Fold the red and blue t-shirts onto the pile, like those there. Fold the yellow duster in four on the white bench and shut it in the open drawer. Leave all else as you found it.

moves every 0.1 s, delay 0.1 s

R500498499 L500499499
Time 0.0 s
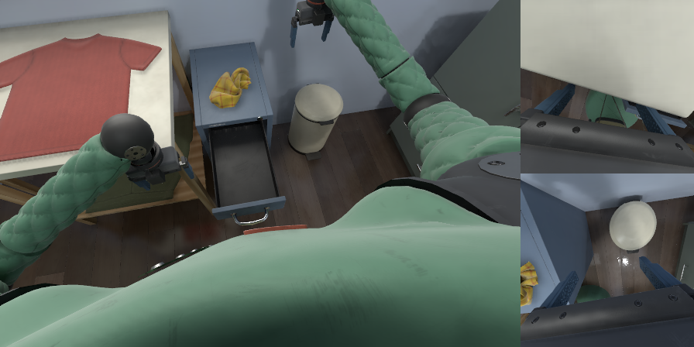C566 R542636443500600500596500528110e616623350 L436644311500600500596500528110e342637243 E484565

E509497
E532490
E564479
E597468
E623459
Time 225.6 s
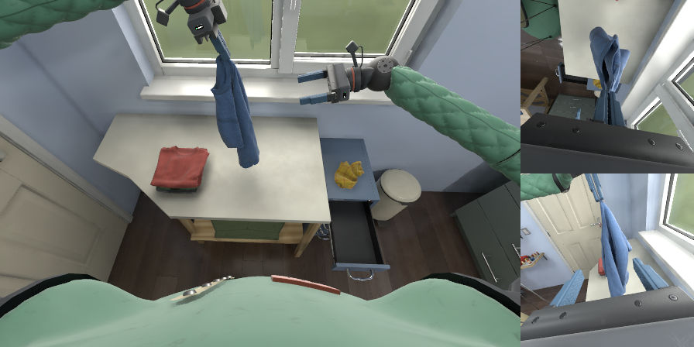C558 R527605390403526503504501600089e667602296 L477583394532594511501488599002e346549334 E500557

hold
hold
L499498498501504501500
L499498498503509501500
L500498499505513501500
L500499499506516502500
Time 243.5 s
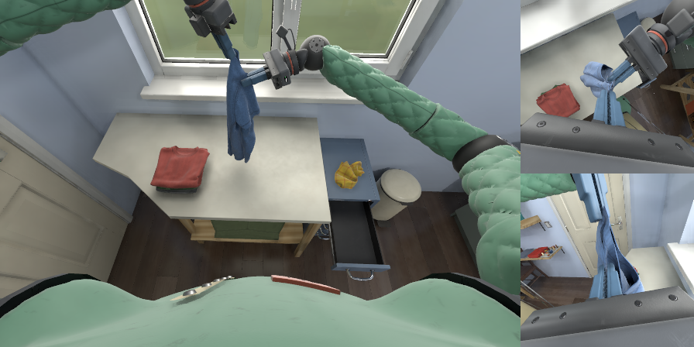C558 R485601393406526478477500597004e636609329 L480583394532594510572483432002e349551336 E500557

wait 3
L500498499500500500524
L499494498
L497489497501501499537
R502497499501502497500 L490488497503505496500
R505495499502503493500 L482490497504509492507e480508481
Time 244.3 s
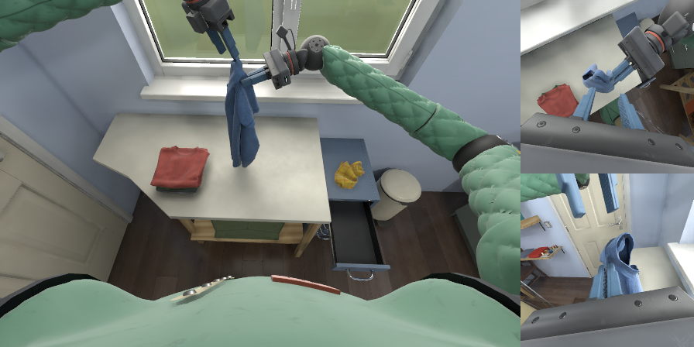C558 R485601393406527478477500597004e635609329 L479580393534594511570483431041e348550335 E500557

R508491499502503491500 L472492497505511489500e471513471
R511488499502503489500 L466495498506512488504e470517467
R512487499502504487500 L468500499506512487500e473521467
R513483500503504485500 L472504501506511486500
R512484499502503484500 L476515501506511487500
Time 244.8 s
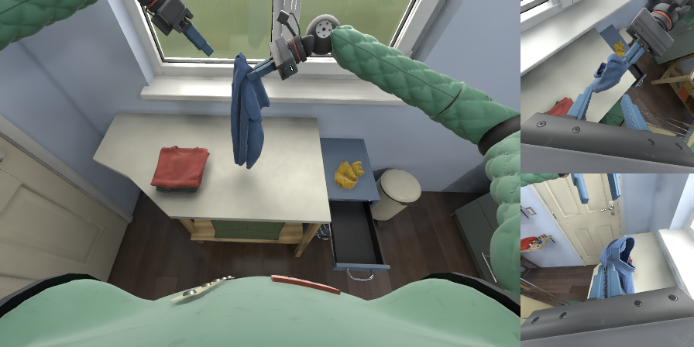C558 R491597393412546486484500599004e643595331 L463579393555583511550478416052e333557319 E500557

R512480499502503483500 L477523502507511486505
R513478499502503483500e500457515 L480529502507510486500
R513477499502504483500e498459514 L483533502507510486503
R513478498502504483500e494462514 L489534501507510486500
R511480497502503483500 L494535500507510487503
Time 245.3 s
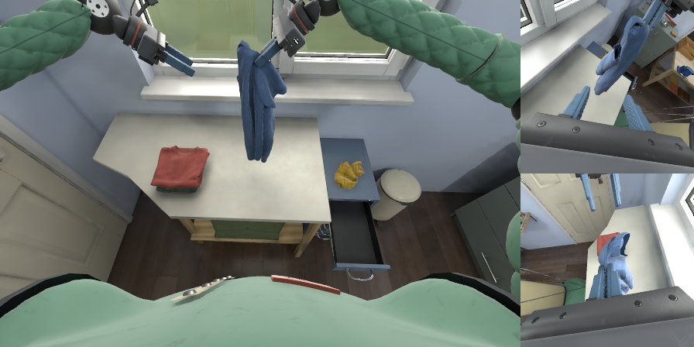C558 R497586393431572494491500600004e645572338 L452594395577564507525479406060e323570301 E500557

R511480498501503483500 L499536499508509487500e504531493
R511482499501504483500 L503536499508507487503e507532496
R511483499501504482500 L507539499508507487500e511538498
R509484498500504482500 L510541498508507487500e515543500
R508485498500504483500 L512539498508506487500e518543502
